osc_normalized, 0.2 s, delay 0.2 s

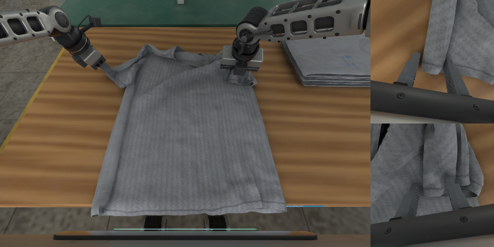R 572 -166 20, 25 -4 -97, -14 -99 1, 44. L 613 272 17, 24 -29 -93, -76 -65 0, 41. Base. Head 0 57. Camera 110 0 441, 55 0 -84, 0 -100 0

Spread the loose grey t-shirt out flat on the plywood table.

[0.005, 0.028, 0.000, 0.000, 0.000, 0.000, 0.89, 0.010, 0.005, 0.000, 0.000, 0.000, 0.000, 0.97, 0.000, 0.000, 0.000, 0.000, 0.000]
